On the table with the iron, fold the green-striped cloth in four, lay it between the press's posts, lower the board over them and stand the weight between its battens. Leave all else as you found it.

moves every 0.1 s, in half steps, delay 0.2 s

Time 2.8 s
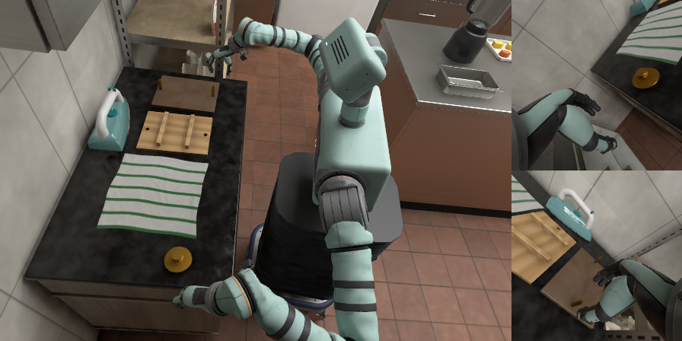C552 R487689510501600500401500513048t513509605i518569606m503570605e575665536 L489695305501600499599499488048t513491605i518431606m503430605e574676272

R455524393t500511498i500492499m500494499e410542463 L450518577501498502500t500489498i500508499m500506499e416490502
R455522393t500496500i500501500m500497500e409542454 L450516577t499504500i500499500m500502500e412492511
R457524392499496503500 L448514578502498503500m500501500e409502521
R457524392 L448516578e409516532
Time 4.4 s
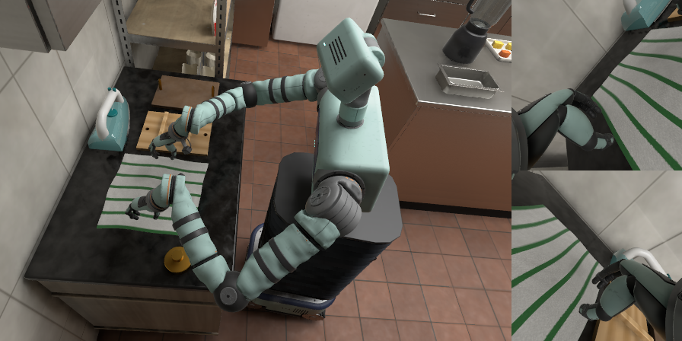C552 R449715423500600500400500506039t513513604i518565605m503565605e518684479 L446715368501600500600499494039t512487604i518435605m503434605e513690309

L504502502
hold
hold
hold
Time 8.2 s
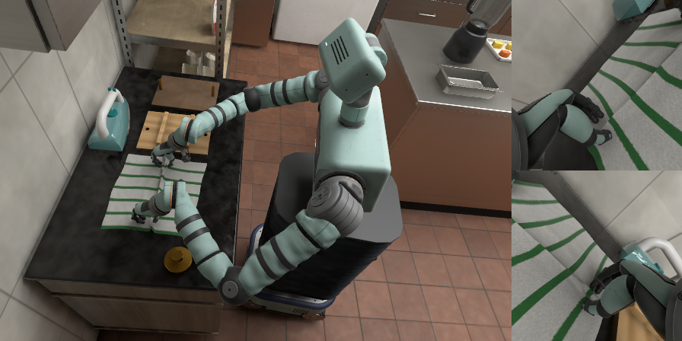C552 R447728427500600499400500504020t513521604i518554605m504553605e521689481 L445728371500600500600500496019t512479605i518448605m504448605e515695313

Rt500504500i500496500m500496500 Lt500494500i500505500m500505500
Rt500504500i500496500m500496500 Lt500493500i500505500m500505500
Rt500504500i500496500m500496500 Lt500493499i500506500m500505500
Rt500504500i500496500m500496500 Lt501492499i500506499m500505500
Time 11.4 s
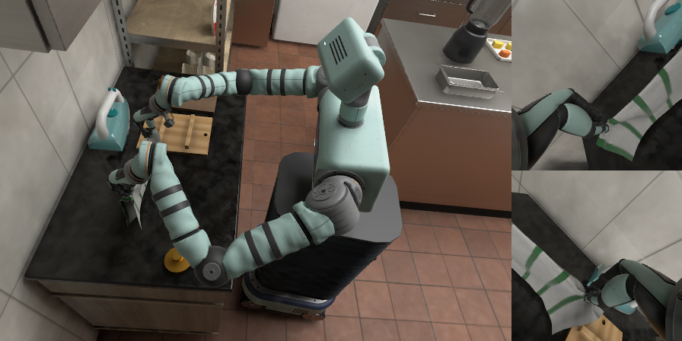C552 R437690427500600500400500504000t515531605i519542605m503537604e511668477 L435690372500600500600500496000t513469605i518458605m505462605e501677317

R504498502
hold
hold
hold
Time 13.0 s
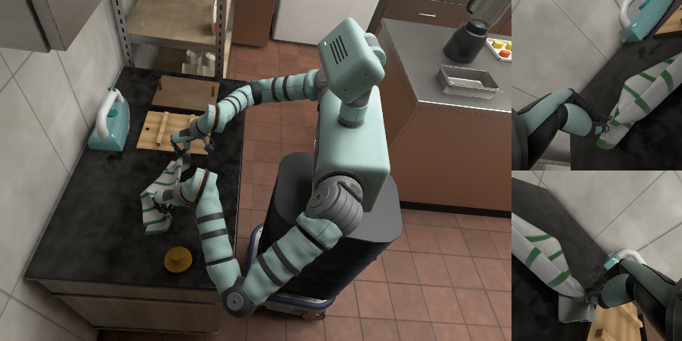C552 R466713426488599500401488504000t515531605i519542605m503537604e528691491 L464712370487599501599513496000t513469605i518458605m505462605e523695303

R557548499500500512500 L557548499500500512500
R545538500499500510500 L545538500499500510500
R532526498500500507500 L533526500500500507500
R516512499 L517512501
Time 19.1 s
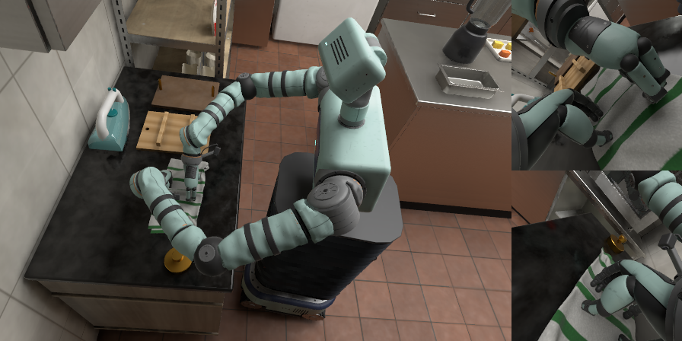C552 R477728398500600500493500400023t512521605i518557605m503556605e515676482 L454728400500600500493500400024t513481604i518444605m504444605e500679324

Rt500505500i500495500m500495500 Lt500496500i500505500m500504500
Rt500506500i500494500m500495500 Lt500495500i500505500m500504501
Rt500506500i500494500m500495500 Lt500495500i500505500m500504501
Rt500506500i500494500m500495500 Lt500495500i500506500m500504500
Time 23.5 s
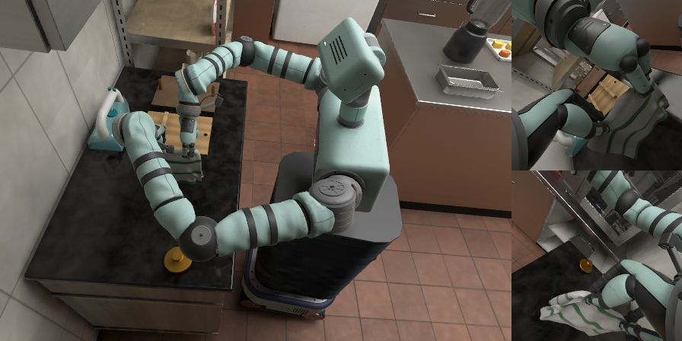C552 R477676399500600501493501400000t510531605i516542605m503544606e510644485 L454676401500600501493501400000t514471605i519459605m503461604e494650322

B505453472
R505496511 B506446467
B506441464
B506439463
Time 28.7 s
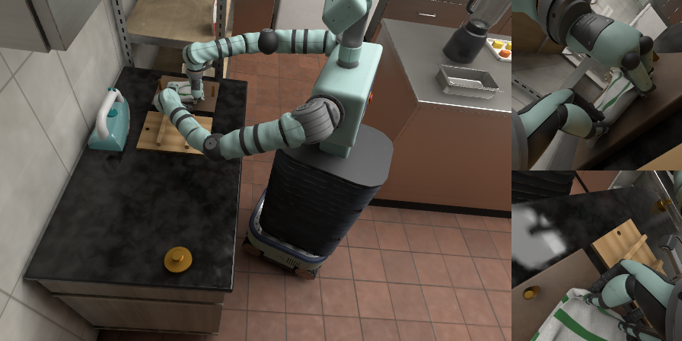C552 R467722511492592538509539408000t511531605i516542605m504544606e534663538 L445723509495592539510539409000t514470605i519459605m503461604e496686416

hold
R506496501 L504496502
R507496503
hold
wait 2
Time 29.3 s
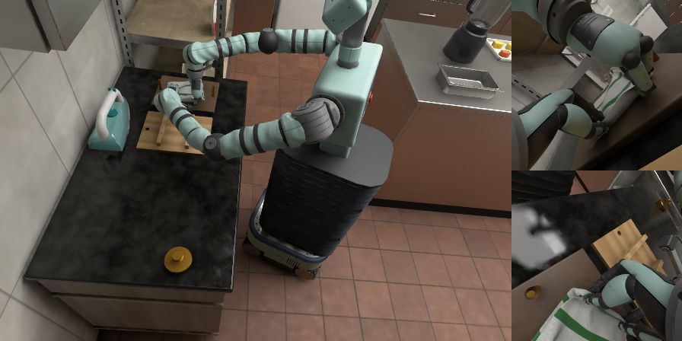C552 R467722511492592538509539408000t511531605i516542605m504544606e534663539 L445722509495592539510539409000t514470605i519459605m503461604e495686416

R506496501t504518493i501491496m500495497 L503494501t501481493i498511495m501501499
R506494501t503504498i502504500m500506500 Lt500495497i499496500m500489501
Rt502487499i501518501m500517499 L503494501t500512499i500480501m500481501
R504490500t501481500i500521501m500520500 L502490499t500518499i502477500m500479501
R504480500t501479500i499521499m500518500 L502478499t500520500i502477499m500483500
R504464500500502500500t500488500i500512499m500510500 L503464498t500511500i501488499m500488500
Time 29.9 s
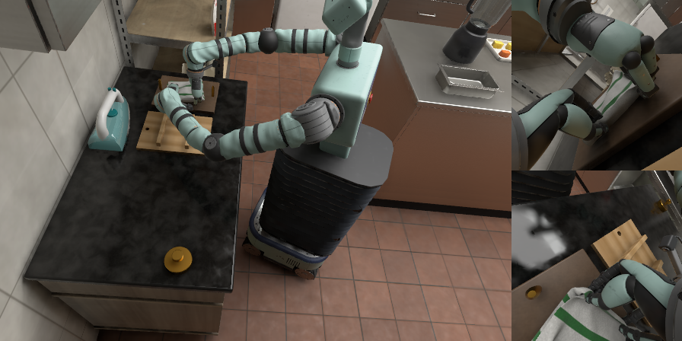C552 R467722511492592538509539408005t512531604i518547606m503550605e535663539 L445722509495592539510539409004t513470604i517454606m503452605e495686416

R505440497498510501500t500495500i500505499m500504500e498466511 L503440491499494498500i500496500
R503422491495518503500t500499500e497458518 L501422480497484495500
R503442482492532505500 L501440461493472493500
R501472476490546506500 L499472446492460491500
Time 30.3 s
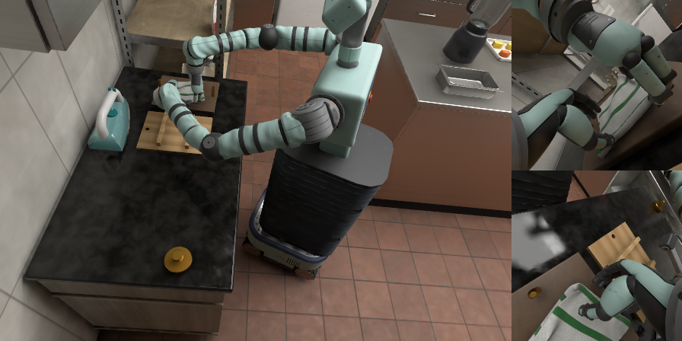C552 R467712511493592538504538408043t513511605i518567605m503567605e534656543 L444712507495592538514538409042t513488604i518433605m503434605e492680410

R499488472488552508500 L498488442492456491500
R499496472488552510500 L498494442491456489500
R502498473488552510500 L498496442490456488500
R502496473487552509500 L498496442491454489500
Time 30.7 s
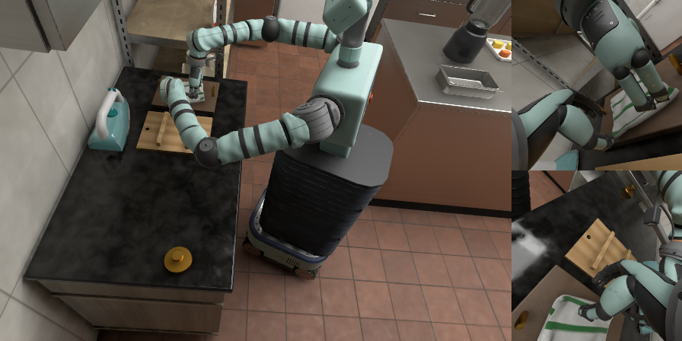C552 R467707505500594533474532409042t513512605i518567605m503567606e535655547 L444707497491595531539532414042t513489604i518433605m503433605e492674399

R502496473487552509500 L497496443491454489500
R502496473488552510500 L497496443491456489500
R502496473489552509500e498486501 L497496443491456489500
R502496473488552508500e496484493 L497496443491454489500
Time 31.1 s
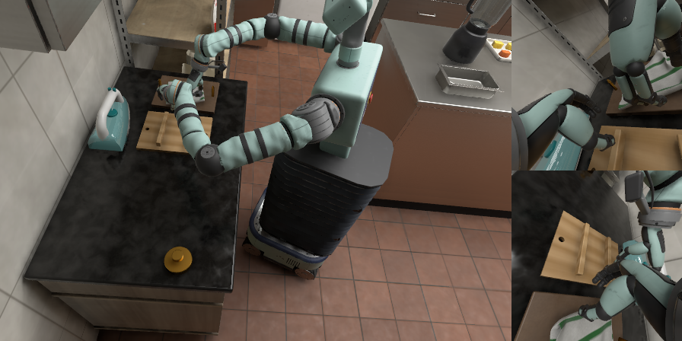C552 R467707498505597522434520428042t513512605i518567605m503567606e537654551 L442707481490598519572521434042t513489604i518434605m503433605e494671389

R502496473487552509500 L497496443491454489500
R502496473488552510500 L497496443491456489500
R503498472488552510500 L498498442490456488500
R503498472488552508500 L497500443488456489500
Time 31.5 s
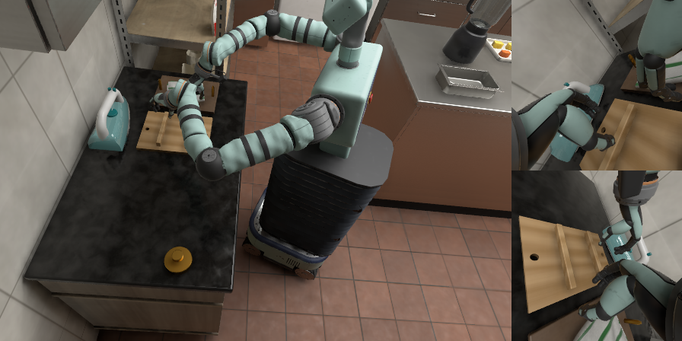C552 R466707491505599511409509458042t513512605i518567605m503567606e536650549 L441707468492599510592511462042t513489604i518434605m503433605e495668385

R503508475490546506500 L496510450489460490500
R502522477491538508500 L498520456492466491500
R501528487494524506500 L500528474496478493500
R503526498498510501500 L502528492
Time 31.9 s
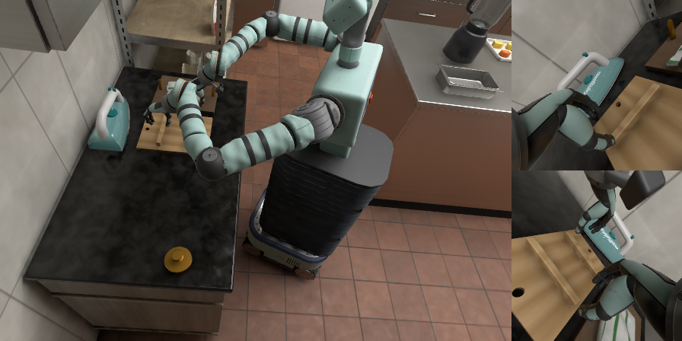C552 R466709485501600502400502494042t513512605i518567605m503567606e534651544 L440709455498600502600502492042t513489604i518434605m503433605e495667384

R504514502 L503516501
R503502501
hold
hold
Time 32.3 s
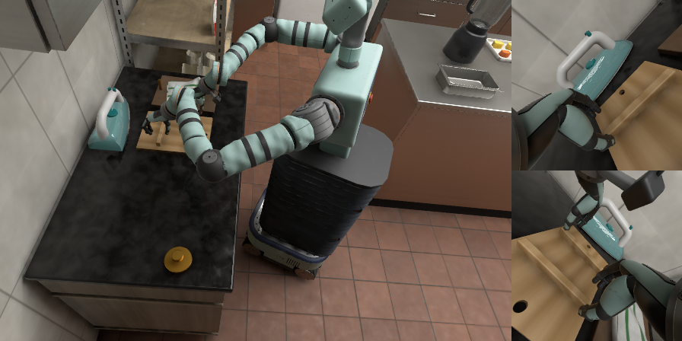C552 R466714484500600500400500502042t513512605i518567605m503567606e534654542 L439714453500600500600500499042t513489604i518434605m503433605e495669384

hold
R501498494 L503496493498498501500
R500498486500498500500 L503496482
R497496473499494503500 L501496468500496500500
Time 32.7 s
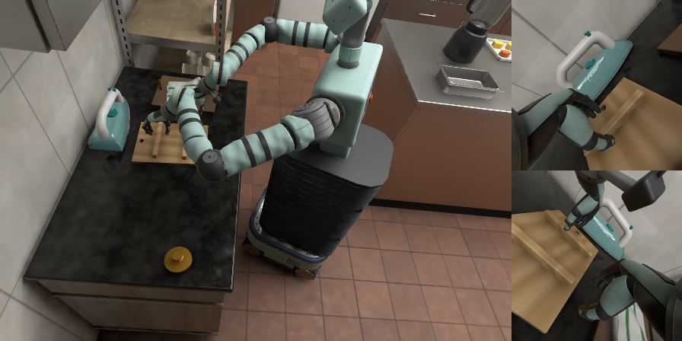C552 R466714483500600500400500501042t513512605i518567605m503567606e534654542 L439714453500600500600500499042t513489604i518434605m503433605e495669384

R495496463499494503500 L502496458500494500500
R497496469500496500500 L502496466500496500500e508486478
R499496479500496500500 L502496477500496500500
hold
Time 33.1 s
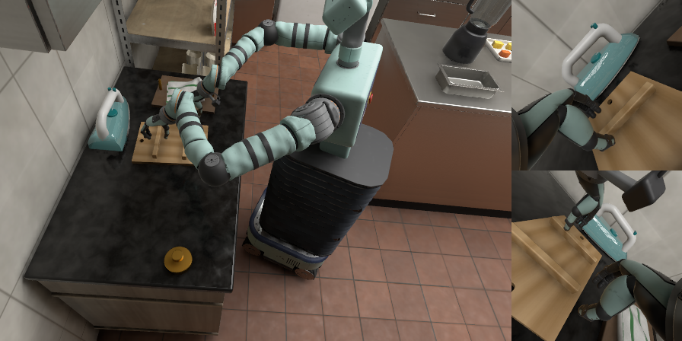C552 R465714477500600500400500498042t513512605i518567605m503567606e533655536 L439714445500600500600500502042t513489604i518434605m503433605e497666378

L503496501
hold
R503498501
R503498498t500503500i500497500m500497500 L503498498t500497500i500503500m500502500
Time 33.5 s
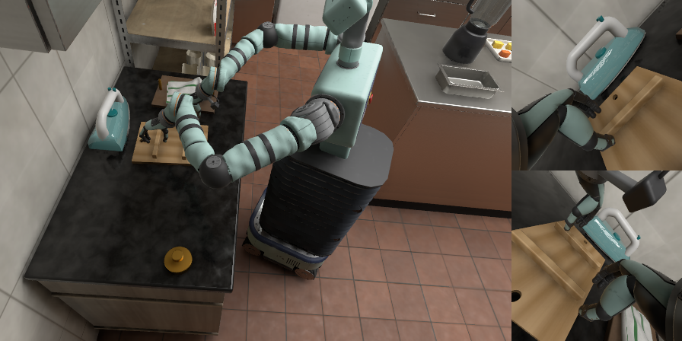C552 R464714475500600500400500497042t513512605i518567605m503567606e532655535 L439714443500600500600500503042t513489604i518434605m503433605e498666377

R501502490t500506500i500495500m500495500 L502502489t500494500i500505500m500504500
R497510481500498500500i500495500m500495500 L500510478500498500500i500505500m500504500
R498528475t500505500i500495500m500495500 L499526472t500495500i500505500m500504500
R497540476500498500500t500505500i500495500m500494500 L499540472500498500500t500496500i500506500m500504500
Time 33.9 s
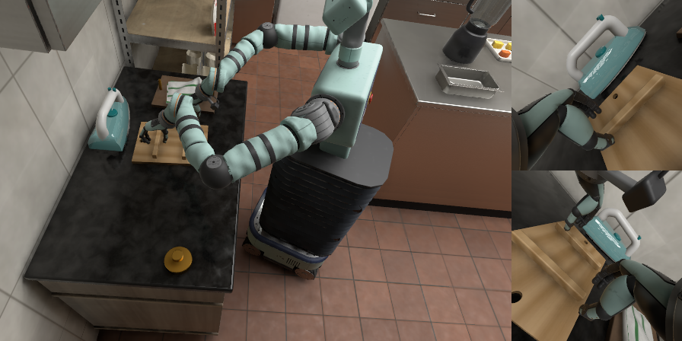C552 R464714474500600500400500497038t513514605i518564605m503565606e532656534 L439714442500600500600500503038t513486604i518436606m503435605e498666376

R497536485t500504500i500495500m500494500 L500538486t500496500i500506500m500504500
R502526496t500505500i500495500m500494500 L502526496t500496500i500506500m500504500
R506512501t500505500i500495500m500494500 L503512501t500496500i500506500m500504501
R504500502t500505500i500495500m500494500 Lt500496500i500506500m500504501
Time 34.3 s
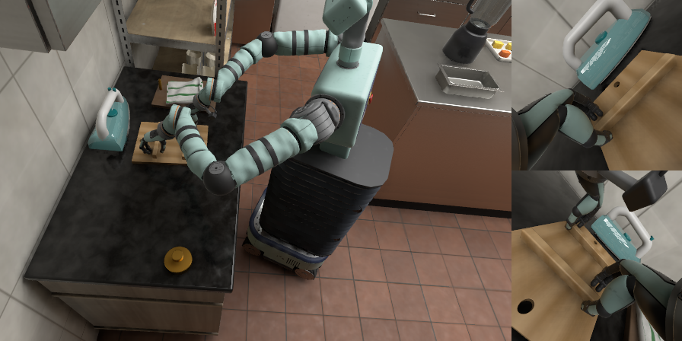C552 R463722469500600500400500495026t513520605i518558605m503558606e532661527 L438722437500600500600500505027t513481605i518443606m503440605e500668374

Rt500505500i500495500m500499500 Lt500496500i500501500m500505500
Rt500505500i500495500m500500499 Lt500496500m500506500
Rt500505500i500498500 Lt500496500m500506500
Rt500507498i500495498m500496499 Lt500495500m500503500
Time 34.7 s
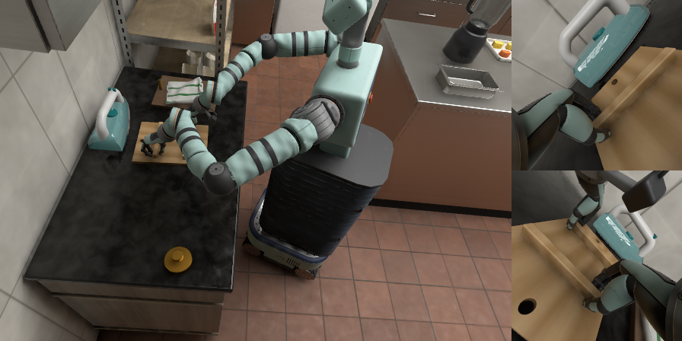C552 R463724469500600500400500495015t513526605i518553606m503553606e533662527 L438724437500600500600500505017t513476605i518447606m503446606e501669374

Rt502522491i499484494m500491497 Lt499495500m500500499
Rt505535480i499475487m501486494 Lt500494498i500506498m501505498
Rt505538477i498473486m501485493 Lt502479491i499516494m501511496
Ri499473485m501485493 Lt505466481i499525488m501516493
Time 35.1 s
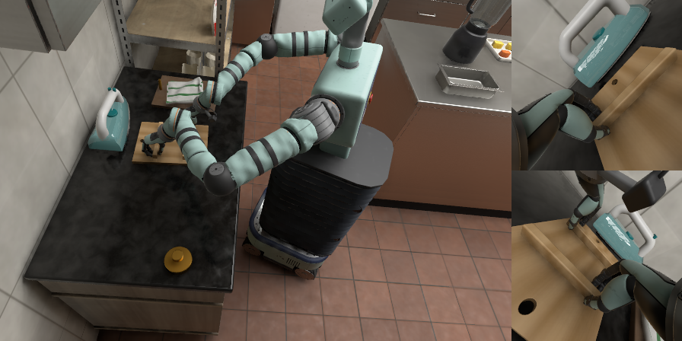C552 R463724469500600500400500495010t513529604i517551605m504551605e533662527 L438724437500600500600500505012t513472605i518447605m503447606e501669374

Ri499473486 Lt505463478i499526487m501517492
Lt505463478i499526487
L504494502
hold
Lt505463477i498525487m496517491
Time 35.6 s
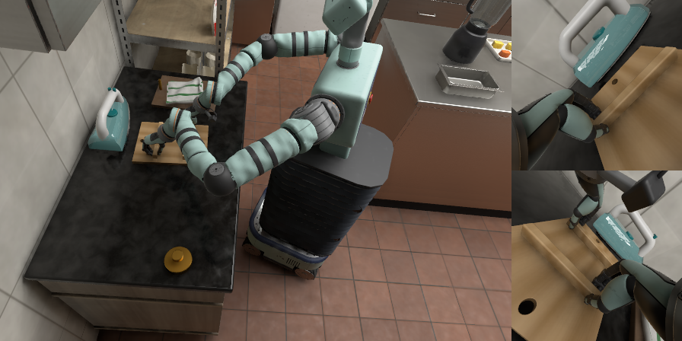C552 R463724469500600500400500495009t513529604i518550605m504551605e533662527 L438724437500600500600500505009t514471604i518449605m508449606e501669374

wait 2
R503480501e496486498 L504478502
R503460501e495474503 L504458502
R503434501e495464508 L504432502
R505412504e496454512 L504412507
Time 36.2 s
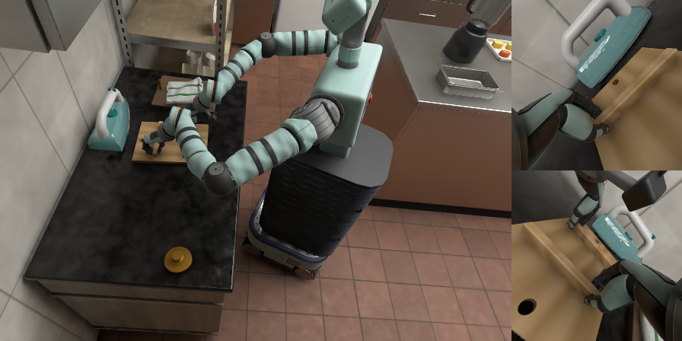C552 R463722469500600500400500495009t513529604i518550605m504551605e532661527 L438722437500600500600500505009t514471604i518449605m508449606e501669374

R507406522e498450527 L505408526
R508414545 L505416549500502500500t506463477m496518491
R507446581500502500500 L506446587500504500500
R509478611500504500500 L505478615500504500500
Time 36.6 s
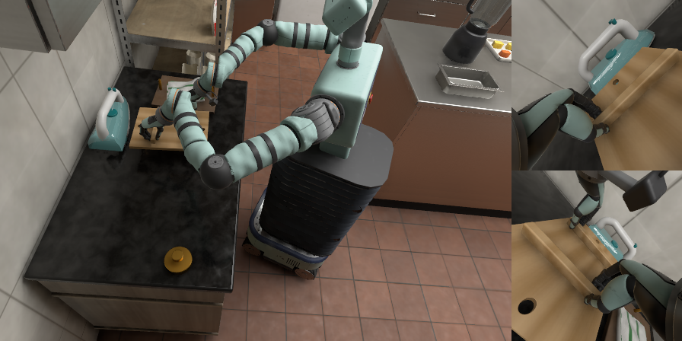C552 R463703474500600500400500495009t513529604i518550605m504551605e532649535 L439703442500600500600500505009t514471604i518449605m507449606e497660376

R510492622500504500500 L506492627500504500500m501516492
R511494624500504500500 L507494629500504500500
R511492621500504500500 L509492625500504500500
R513492620500504500500e544496576 L509492625501504502500
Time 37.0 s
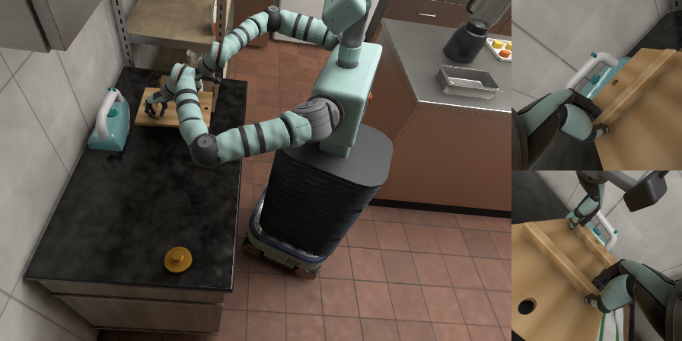C552 R464701500499600500400499498009t513529604i518550605m504551605e538648556 L439701468501600499600499502009t514471604i518449605m505449606e489663398

R513494620502504499500e542496566 L510494627501504502500
R510496619502504499500e546500561 L510496627501506502500
R510500612500504500500e544504553 L509500618m498517491
R508502597500504500500t506537477 L508502602501504502500
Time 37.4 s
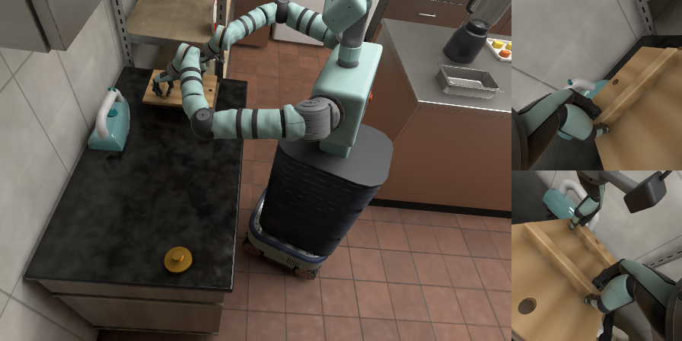C552 R466701526499600500400499502009t513529604i518550605m504551605e549647572 L440701496501600499600499498009t514471604i518449605m506449606e487663425

R506512561 L508514564
R503518524 L505520526m504514493
R504512502 L502512503
L502502496
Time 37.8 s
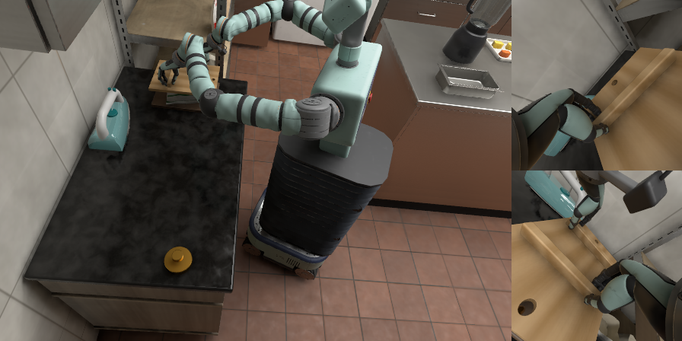C552 R467704541500600500400500503009t513529604i518550605m504551605e555649578 L441704511501600498600499496009t513471604i518449605m501449606e491663440

L503498498503500501500m501516492
hold
hold
R500496493501500502500 L505500492504500502500m499517491
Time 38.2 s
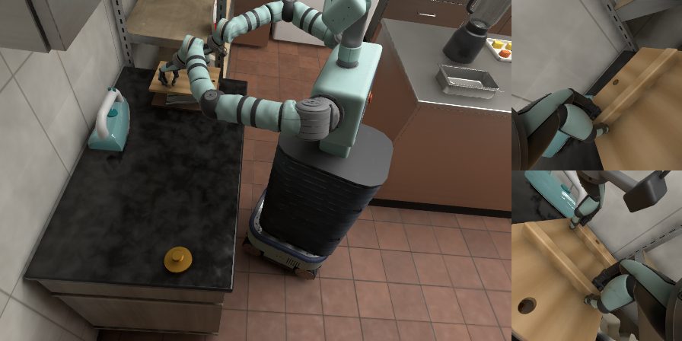C552 R468705541500600500400500504009t513528604i518550605m504551605e555649578 L440705511500600499600500496009t514471604i518449605m505449606e491664440

R499500487505500504500 L504504488505500504500
R501508487 L502510489504500502500
R502514492 L503516493
R501520494 L503522498
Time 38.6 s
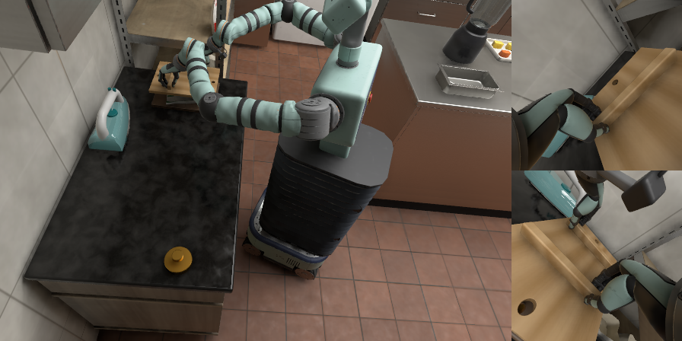C552 R467706541498600502400498504009t513528604i518550605m505551605e554650578 L440706510498600501600502496009t514471604i518449605m504449606e491665438

R502524496 L504524500
R503526498 L504528500
R502530496 L503530498
R502528496 L503528498
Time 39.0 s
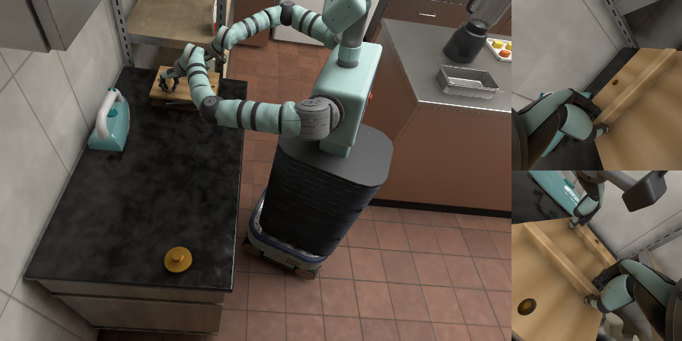C552 R467713540498600502400498504009t513528604i518550605m505551605e554654577 L440713510498600502600502496009t514471604i518449605m503449606e491669437

R502520496 L503524498
R502510496 L503512498
Ri498474486m500485492
hold
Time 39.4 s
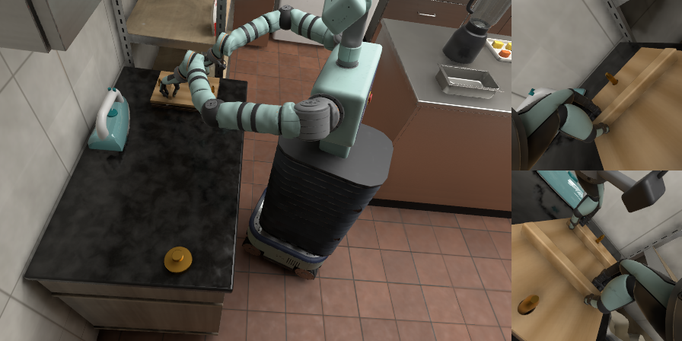C552 R467718540498600502400498504009t513528604i518550605m505551605e554657577 L440719510499600502600502496009t514471604i518449605m503449606e492671438

hold
hold
Rt504530485i498480491m497487493 Lt505471485i499519491m500512494
Rt501511497i499493498m499496499 Lt501489497i499507498m500504499
R501492497t500499500i500501500m501500500 L503494498t500501500i501500500m500499500
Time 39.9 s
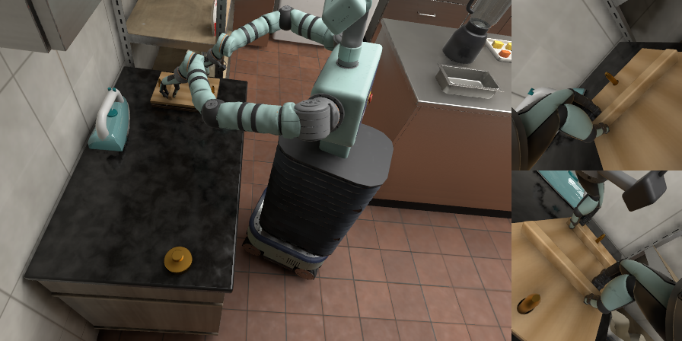C552 R467719540498600502400498504009t514528604i518550605m507551605e554658576 L440719510498600502600502496009t514471604i518449605m503449606e492671438

R501490497t500499500i500501500m501501500 L503490498t501501500i503499500m501499500
R503478498t500499500i500502500m501502500 L503478498t501501500i501498500m501498500e498486504
R504460500t501499500i500503500m501503500 L502464496t501501500i501498500m500498500e496478500
R514434500500502500500t500495499i500506499m501506499 L503442491t500506500i501495500m500495500
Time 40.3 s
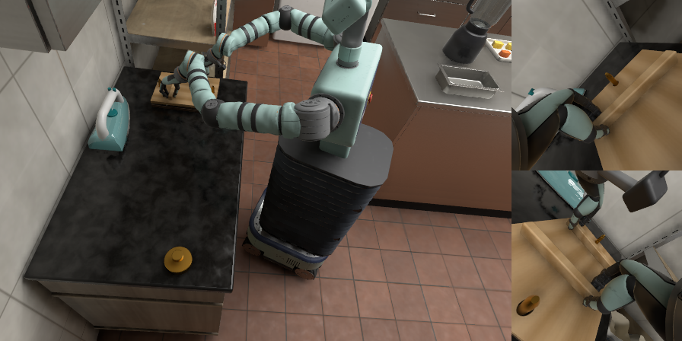C552 R467718540498600502400498504014t513525605i518551606m507552606e554657576 L441718510499600502600502496013t513473605i517447606m503447606e492671438

R529414500500506500500t500490500i500510500m499511500 L505432482500498500500t500511500i500490500m500491499
R558410505499514498500t499487500i500513500m499513500 L508450461500494500500t499515500i500485500m500486499
R583416511499520498500t499491500m497509500 L513474439500492500500t499517500i500482500m500484499
R589426509499522498500i499505500m497504500e550440534 L519488412499490498500t499518500i500482500m500482500
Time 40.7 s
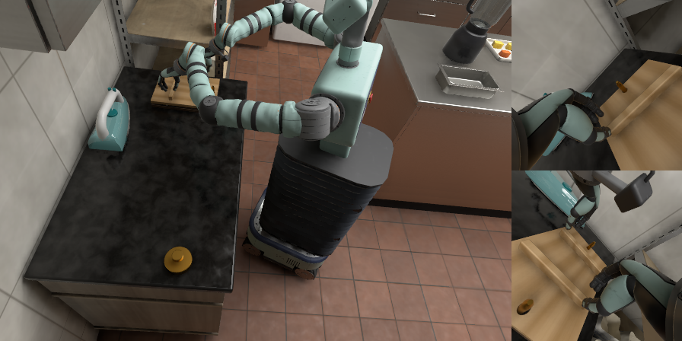C552 R470705540498600502400497506024t513521604i518557605m507558605e556649579 L441707508498600502600502497023t514478605i518442605m503442606e490666435

R586436509498520497500e547442525 L524496389499486498500t500519500i500482500m500482500
R574448507498516497500 L526500378499486498500t500517499m500484500
R558456505498514497500 L524498375499486498500i500492499e506492391
R548464505501512497500 L525498377498484497500
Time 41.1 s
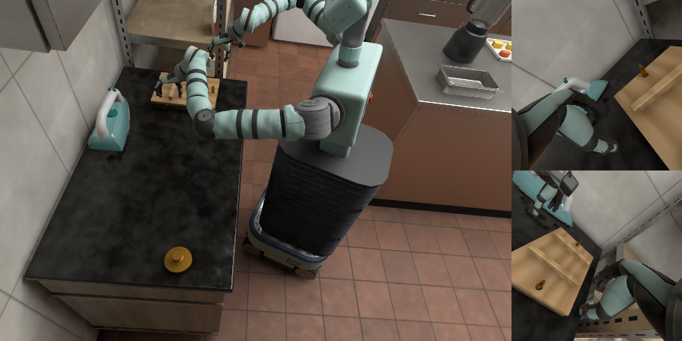C552 R490687543498600501403498522041t513512604i518566605m504566605e570634588 L445704487498600502600502506072t513502605i518417606m503419606e488667411

R541470505501510497500 L525498377498484497500
R534476504499508498500 L525500377498484497500
R530478502499508498500 L527500376498484497500
R525480503499506498500 L525498377498484497500
